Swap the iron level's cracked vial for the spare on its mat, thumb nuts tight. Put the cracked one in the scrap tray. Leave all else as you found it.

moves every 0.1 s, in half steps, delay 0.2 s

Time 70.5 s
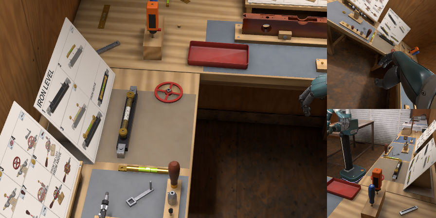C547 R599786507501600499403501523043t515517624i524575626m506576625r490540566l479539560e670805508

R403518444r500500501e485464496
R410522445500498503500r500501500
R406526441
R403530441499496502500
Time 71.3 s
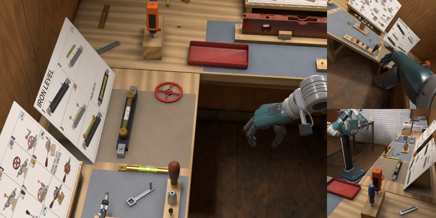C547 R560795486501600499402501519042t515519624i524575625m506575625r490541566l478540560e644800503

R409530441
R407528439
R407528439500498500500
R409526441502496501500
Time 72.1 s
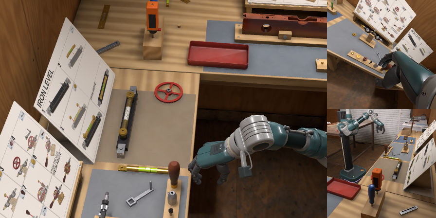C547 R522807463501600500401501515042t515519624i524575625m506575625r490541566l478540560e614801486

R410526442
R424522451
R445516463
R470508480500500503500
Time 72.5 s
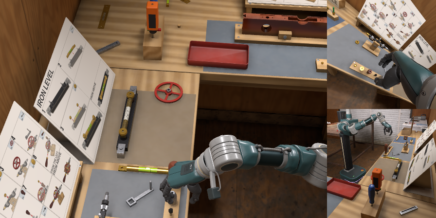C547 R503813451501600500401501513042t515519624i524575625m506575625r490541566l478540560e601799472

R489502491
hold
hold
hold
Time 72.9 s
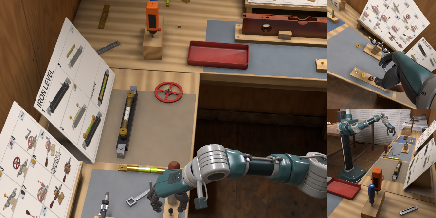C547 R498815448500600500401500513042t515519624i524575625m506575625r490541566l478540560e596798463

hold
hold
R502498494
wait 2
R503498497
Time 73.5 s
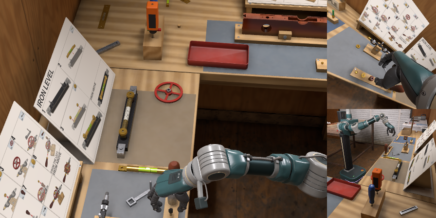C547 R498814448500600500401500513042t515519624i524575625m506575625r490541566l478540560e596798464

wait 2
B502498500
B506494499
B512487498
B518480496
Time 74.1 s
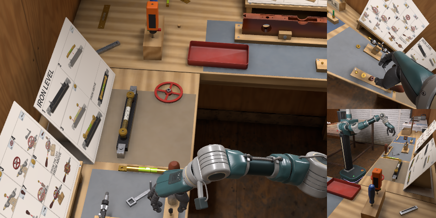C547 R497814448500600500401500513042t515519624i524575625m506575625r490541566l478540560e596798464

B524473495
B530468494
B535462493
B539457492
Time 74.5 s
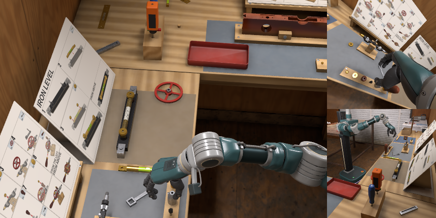C547 R494814460500600500401500514042t515519624i524575625m506575625r490541566l478540560e593798473

B543453491
B546450491
B548447490
B550445490
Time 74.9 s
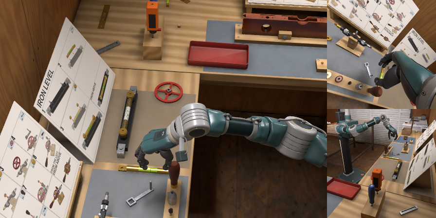C547 R486814486500600500401500517042t515519624i524575625m506575625r490541566l478540560e587798496

B551444490
B552444490
B551444490
B549446490
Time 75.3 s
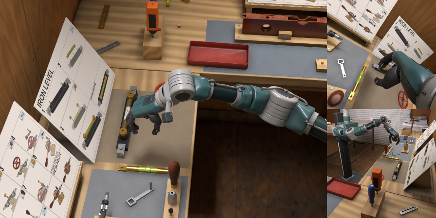C547 R478814519500600500402500519042t515519624i524575625m506575625r490541566l478540560e579798525

B547448491
B544451491
B541455492
B537460492
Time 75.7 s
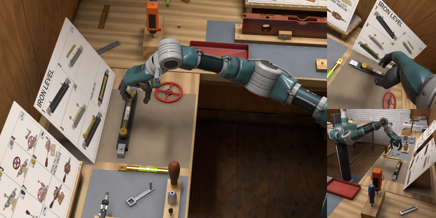C547 R471814552500600500402500522042t515519624i524575625m506575625r490541566l478540560e571798555

B533465494
B527471495
B521477496
B515483497
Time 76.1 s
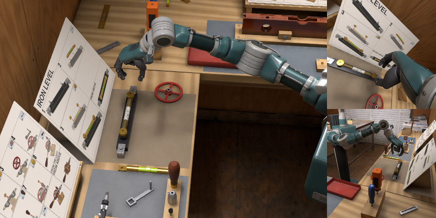C547 R466814575500600500403500524042t515519624i524575625m506575625r490541566l478540560e566798578

B510489498
hold
hold
hold
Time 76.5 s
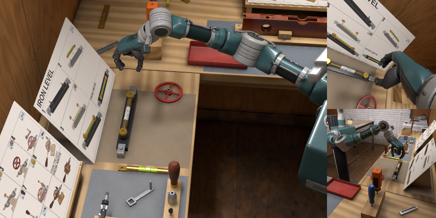C547 R464814585500600500403500525042t515519624i524575625m506575625r490541566l478540560e564798589

hold
hold
R501510498500506500500t500501500i500499500m500499500
R501518496500516500500t500504500i500498500m500498500
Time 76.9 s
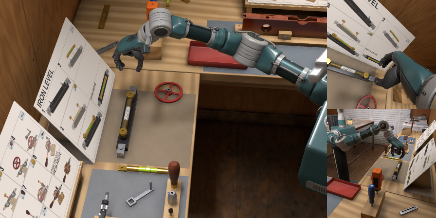C547 R464814584500600500403500525042t515519624i524575625m506575625r490541566l478540560e564798589

R500532494500526500500t500511498i500494499m500495498r500500498l501500498
R500540494500534500500t500503500i500498500m500498500r500499500l501499500
R500548494500538500500t500497500i500501500m500501500
R500550494500540500500m500502501r500500501
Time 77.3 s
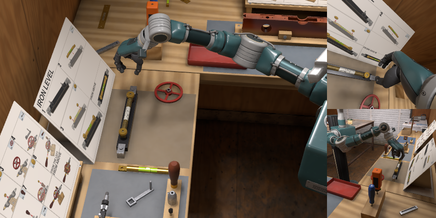C547 R464819584500600500407500537031t515525623i524571625m506571624r490540565l479540559e564800589

R500550494500538500500
R502550494500538500500
R501548496500538500500
R500546494501538498500
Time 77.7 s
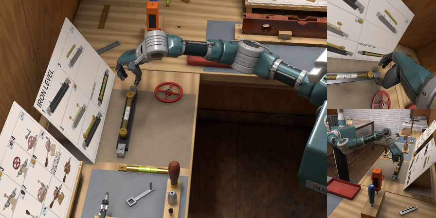C547 R464829584500600499420500560038t515520624i524573625m506573625r490540566l479539560e562804587

R500536494501530498500
R500524494500520500500
R504512498500510500500
hold
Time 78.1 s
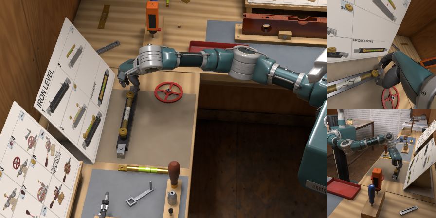C547 R463838583500600500436500577038t515520624i524573625m506573625r490540566l479539560e560808583

hold
R500498497
hold
hold
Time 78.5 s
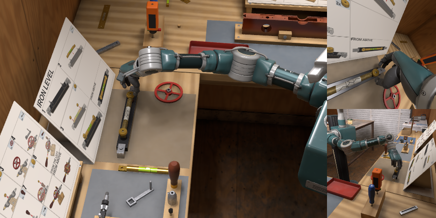C547 R464839583500600500438500579038t515520624i524573625m506573625r490540566l479539560e559809583

R501514496
R501526496t500502500i500498500m500498500
R500532497t500507499i500497499m500497499r500500499l500500499
R500522497t500501500i500499500m500498500r499500500l500501500e498506499
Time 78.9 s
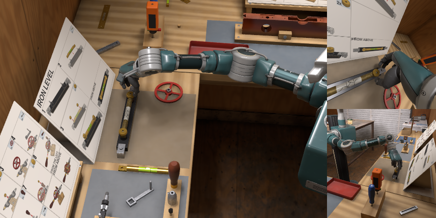C547 R464840583500600500438500579038t515520624i524573625m506573625r490540566l479539560e559809583

R503514497t500503500i500496500m500496500
R503502497502498501500t500502501
Ri500496500m500495500
R501498498500496500500t500503500i500496500m500495500l500499500
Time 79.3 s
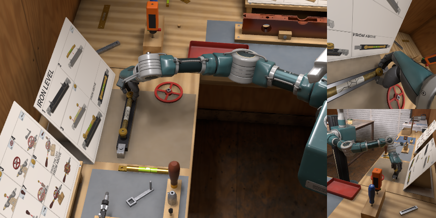C547 R463845583500600500438500579030t515524624i524569625m506569625r490540566l479540560e560811583

R501500498500494500500t500504500i500496500m500495500
R501500498500486500500t500502500i500496500m500495500
R501500498500454500500t500499500i500501500m500495500
R501500498500418500500t500506498i500498499m500498499
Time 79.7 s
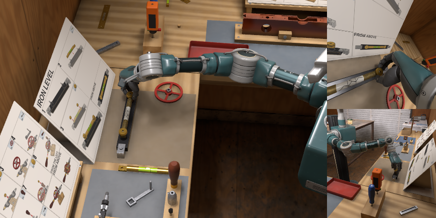C547 R463845583500600500435500576023t515527625i524565625m506563625r490540566l478539560e560811584

R503498497500396500500t501518495i499492498m500494497r500501498l501501498
R501498496500390500500t502529490i498486496m500490495r501500497
R501498496500394500500t502530489i497484495m500488494l501500497e510500513
R501498496499400502500i497483494m499487494r500500497l501500497
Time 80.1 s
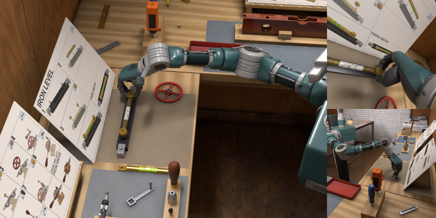C547 R464845583501600500405501530020t516529624i524565625m506561625r490540565l479539559e566815592

R501498496500428503500r500500497
Rr500500497l500500498
Rr500500497l500500498
R503498497500500500500t500520493i499488496m501492496l500500498
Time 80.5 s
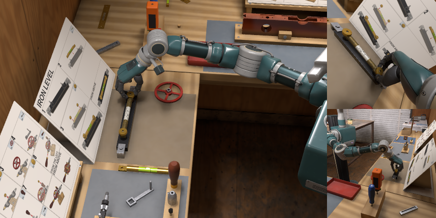C547 R463845583500600500404500473018t516530624i523565625m505561625r490540561l479540555e566815592

Rt501522492i498486496m501491496r500501497l500501498
Rt501525490i498485495m501489495l500501498
R504498495500498500500t501517495i498490497m500492497r500500499l500500499
R504498495500494500500t500504499i500498499m500498499r500499501l500499501
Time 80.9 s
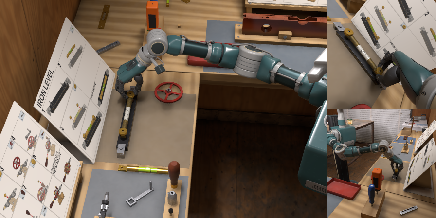C547 R463845583500600500404500472019t515530624i524565625m506561625r490540558l479540553e566815592

R504498495501490498500t500499500i500501500m499500500
R501498496501490498500t500498500i500501500m500501500r500500501
R501498496500502500500t500498500i500501500m500501500
R503498497500538500500t500498500i500502500m500502500
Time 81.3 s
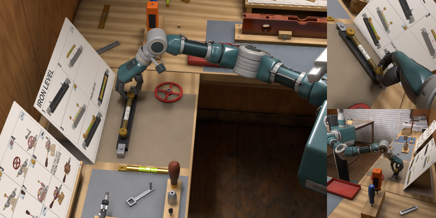C547 R463845583500600500405500468022t515528624i524567625m505563625r491540559l478539553e566814592

R504498498500574500500t500496500i500504500m500506500r500500502l501500502e512520513
R503498497500596500500i500502500m501507499r500500503l501499502
R501500496500604500500t500498500m501504500r500500504l501499503
R498498496500610500500t500505500i499495500m501496500r499500505l500500505
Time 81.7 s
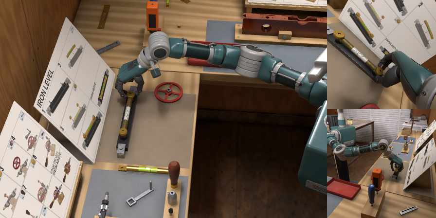C547 R464844583500600499400500499029t515525624i524570625m505567625r491540560l479539554e567816593

R498498496500618500500m500496500
R500498497501612498500t500505500i500495500m500495500
R501498496503572500500t500499500i500495500m500495500
R503498497503516500500i500495500
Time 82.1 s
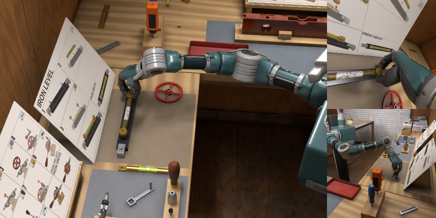C547 R463845583500600499428501569025t514526624i523566625m506566625r490540565l479539559e563815588

R504500501501456498500t501502499i500499499m500499499
R503500500501412498500t501509498i499497498m500497498r500501499l500500499
R503500497500388500500t501515497i499494498m500495498r500500497l500500497e543518560
R503498497500382500500t500517496i499491498m500494498l501500497
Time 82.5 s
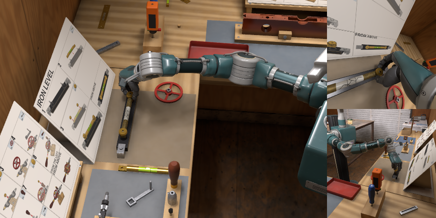C547 R463844583500600500428500570023t515526624i524564625m506564625r490540566l479539560e560814584

R501498498500386500500t500515496r500500497e517500523
R501500498500394500500i498490497m500493497r500500497l501501497
R501498498500414503500t500507499i499495499m500496499r500500499l500500499
R503498497499444502500t501500500i500501500m499500500r500500502l500500501
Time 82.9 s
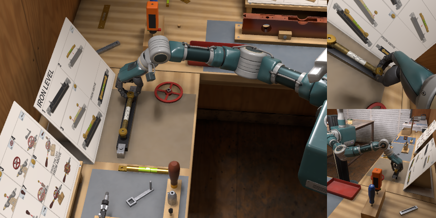C547 R463844583501600500400501499020t516529624i524564626m506564625r490540562l479539556e567816593

R503500497499494502500t500499500m500501500r500500502
R503500497500548500500t500499500i500502500m500502500
R503500497500584500500t500498500i500502500m500502500
R503498497500600500500t500497500i500503500m500503500
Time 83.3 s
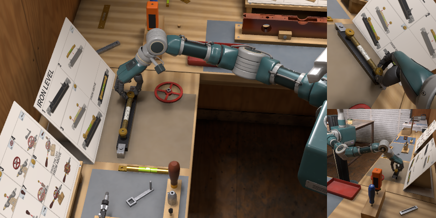C547 R463844583500600500403500474024t516527624i525566626m506565625r490540563l479539557e565815591

R500498497500606500500t499500500i499500500m500501500r500500502l500500502
R498498496500614500500t499506500i499497499m500495500r500500503l500500503
R500498494500622500500t499506500i499498499m500495500
R501498496502596501500t500501500m500495500
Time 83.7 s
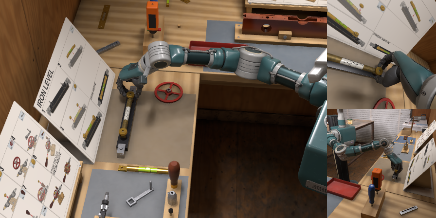C547 R464845583500600500409501542027t515526624i524568626m506567625r490540564l479539558e566816592

R501498496502552501500m500495500
R501500498501490498500t502506499i500499500m500498499
R500498497501436498500t503514497i500496499m500497498r500501498l500500498
R501498498501400498500t503518496i499494499m500495497r500500497l501500497e540516561
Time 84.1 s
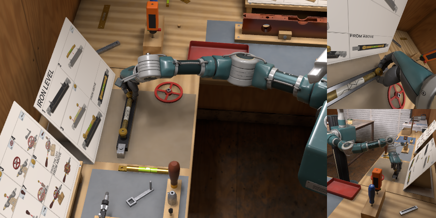C547 R463844583499600500443500582023t513526625i523566625m506562626r490540566l479539560e559813582

R501498498500384500500t502517495m500494497r500500497
R500498497500382500500t501517495i499494499m500493497r500500497l501501497e533504538
R500498497499390502500t500516495i499493498r500500497
R501498496499400502500t499512496i500494498m500494497l500500498
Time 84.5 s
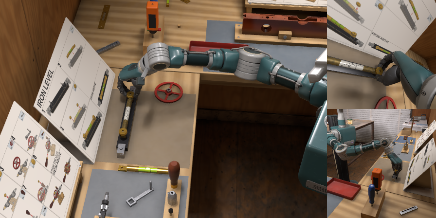C547 R464845583501600500404501528020t516530625i523566625m506563625r490540563l479539557e565816591

R501498496499428502500t500504499i500498499m500498499r500500501l500499501
R502498494499462502500t500499500i500501500m500501500
R502498494500516500500t500499500e500512497
R504498495500562500500t500499500i500502500m500502500e506526505
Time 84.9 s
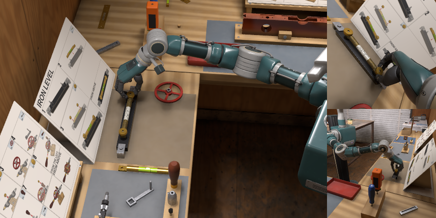C547 R463844583500600500405500470021t515529624i524566625m506563625r490540561l479539556e566815592

R503498497500594500500t500498500i500503500m500502500
R501498498500608500500t501495500i500504500m500505500r500500501l500500501
R500498497500616500500t500504500i500497501m500499500r500500504l500500503
R500498497500622500500t500506500i500496500m500499500l500500503
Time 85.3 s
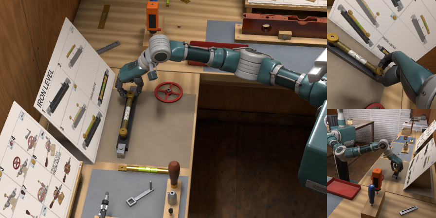C547 R464844583500600500401500512026t515527625i523569625m506566625r490540562l479539556e567818592

R500498497502616501500i500495500m500499500
R500498497502578501500t500501500i500494500m500501500
R501498498503524500500t501506498i500498499m500498499
R502498501503462500500t502512496i499496498m500495498r500500498l500500498
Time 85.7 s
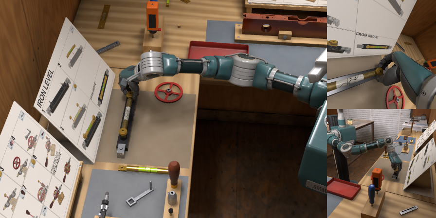C547 R463844583500600499438501579024t514528625i524566626m506567625r490540566l479539559e560816583

R502498501503416500500t503518495i499494498m500492498r500500497l501500497
R503498503500390500500t502518495i499493498r500500497e542518562
R502498501500382500500m500495498r500500497l501501497e537506550
R500498500499388502500t499516495m500495498r500500497
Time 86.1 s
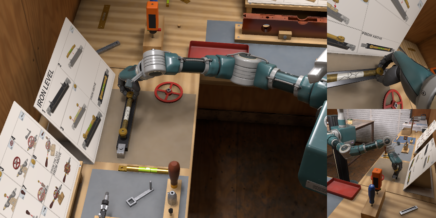C547 R463845583501600500417500556020t516530624i524565625m506564625r490540564l479539557e562817586

R500498500499396502500i499492498r500500497l500500498
R501498498500416503500r500500497l500500498
R500498497500452503500
Rr500501497l500501498
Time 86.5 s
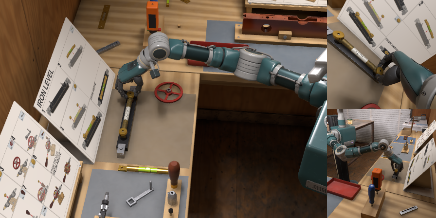C547 R464845583501600500401501484020t516530624i524566625m506564625r490540560l479540554e566818592

Rt498514496i499493498l500501498
R501498498t498516495
Rt499513496i499494498m500495498r500501499
R501498498500494500500t500505499i499498500m500498500r499500500
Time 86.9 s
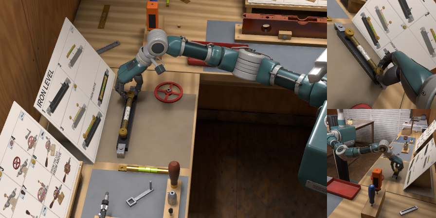C547 R463844583500600500404500472020t516530624i524565625m506564625r490541557l479541552e565817591

R501498498500490500500t501500500i500501500m500501500r500500501l500500501
R501498498500522500500t500499500i500501500
R501498498500566500500t500498500i500502500m500502500
R501498498500598500500t500498500i500502500m500503500
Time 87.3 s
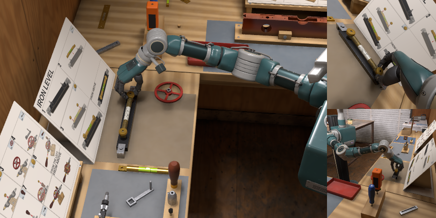C547 R463844583500600500405500469022t517529625i524567625m506565625r490541557l478541552e565817590

R501498496500610500500t500497500i500503500m500503500
R500498494500616500500t499505500i500496500m500496500r499499508l501498507
R500500494500620500500m500496500
R501500496500610500500t499502500i499495500m500496500r500500506
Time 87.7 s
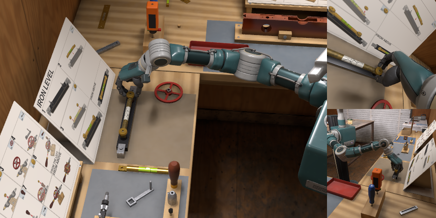C547 R463844583500600499406500534028t516526625i524569625m506568625r491541558l478541553e566818592

R501498496503570500500i499495500m500495500
R501498496501518498500i500499500
R501500498501458498500t503506499i500499500m501500500
R503500497501412498500t503512497i499496498m500499498r500500499l500500499e537516558
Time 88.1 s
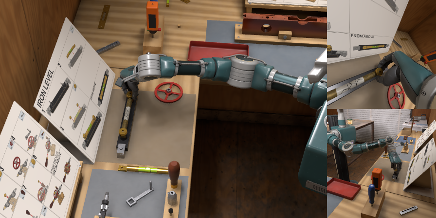C547 R463844583500600500443500582022t512526625i524564626m506562625r490540566l479539559e559815581

R503500497500388500500t503518495i499493497m500496497r500500497l500500497
R503498497500382500500t501519494i499491497m499493497e534506547
R500498497500388500500t500517495i499490497r500500497l501500497
R501498496500394500500r500500497
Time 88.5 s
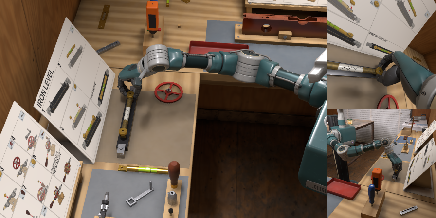C547 R464845583501600500407501536020t515529624i524565625m506563625r490540564l479539557e564817589

R501498496499414502500t500508498i499495499m500496499r500500499l500500499
R501498496499444502500t501500500i499500500m501500500r500500502l499500501
R504498495499494502500t501499500i500501500m500501500r500500502
R503498497500550500500t500499500i500502500m500502500l500500501
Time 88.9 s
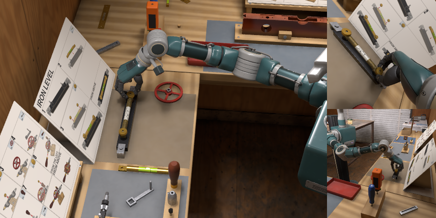C547 R463845583500600500404500472020t514529624i524565625m506563625r491540561l479539555e566817591

R503498497500588500500t500499500i500502500m500502500
R501498496500604500500t500497500i500503500m500502500
R501500496500610500500t501502500i500498500m500499500r500500503l500500503
R500500497500616500500t500506500i500494500m500495500
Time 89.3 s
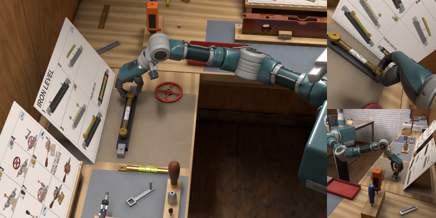C547 R463844583500600500400500507025t515527625i524568626m506566625r491540563l478539557e567818592

R500498497500620500500t500506500
R501496496502592501500t501501500m500495500
R501498496503546500500t502505499m500499500
R501498498501484498500t503512497i499495498m500496498r500500499l501500499
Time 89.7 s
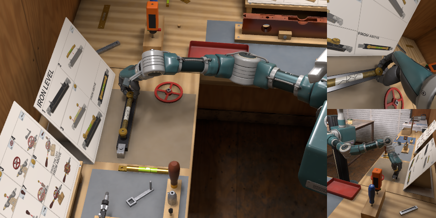C547 R463844583500600499435501576022t513527625i524565626m506562626r491540566l478539559e561816585

R501498498501432498500t503518495i499493498m500494497r500500497l501500497
R503498500500398500500t503520494i499492497m500492496e543520563
R501498498500384500500r500500497l501500497
R501498498500384500500t501518495i498491498r500500497e527500536
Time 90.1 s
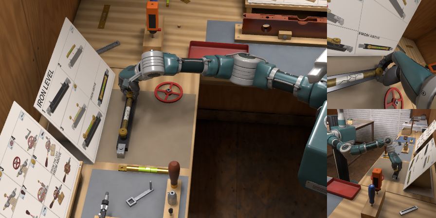C547 R463845583500600500422500562020t515528625i524564626m506562625r491540564l479539557e561816585

R501498498500390500500t500517495l500501498
R503498497499402502500t500513496i498493498m500494498l500500498
R501498496499430502500t500504499i500497499m500498499r500500501l500500501
R501498496499466502500t500499500i501500499m500500499
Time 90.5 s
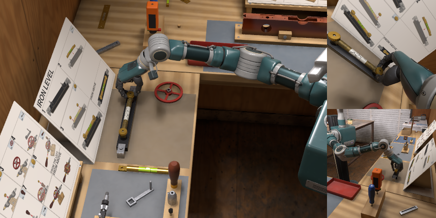C547 R463844583501600500400501490019t515529625i524565626m506563625r491540561l479540555e567817592

R503498497500522500500t500499500i500501500m500501500
R503498497500570500500t500498500i500502500m500502500
R503498497500598500500t500498500i500502500m500502500
R503498497500606500500t500495500i500504500m500505500r500500501
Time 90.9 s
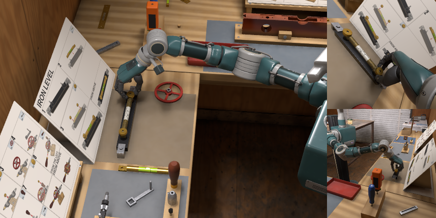C547 R463844583501600500402500481023t515527625i525566626m506564625r491540562l479539556e566816591

R500500497500612500500t500506500i499494500m500499500r499500504l500500504
R498498496500620500500i499494500m500499500
R500498494502610501500i499493500m500499500
R501498496502570501500t502505499i499497499m500499500
